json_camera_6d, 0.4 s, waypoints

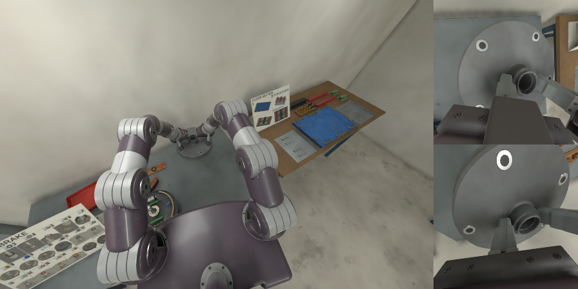R -108 -43 926, -43 34 84, -87 9 -48, 0. L -189 -29 913, 26 20 95, 94 -29 -19, 0. Base. Camera 979, 0 -59 -81
{"right": {"position": [-0.108, -0.043, 0.926], "rotation": [0.238, 0.937, -0.256, -0.873, 0.091, -0.479], "gripper": 0.000}, "left": {"position": [-0.189, -0.029, 0.913], "rotation": [-0.240, -0.936, 0.258, 0.936, -0.293, -0.195], "gripper": 0.000}, "base": [0.000, 0.000, 0.000]}

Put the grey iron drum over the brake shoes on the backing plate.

{"right": {"position": [-0.116, -0.054, 0.913], "rotation": [0.229, 0.943, -0.243, -0.859, 0.078, -0.505], "gripper": 0.000}, "left": {"position": [-0.182, -0.039, 0.902], "rotation": [-0.236, -0.939, 0.249, 0.928, -0.293, -0.228], "gripper": 0.000}, "base": [0.000, 0.000, 0.000]}
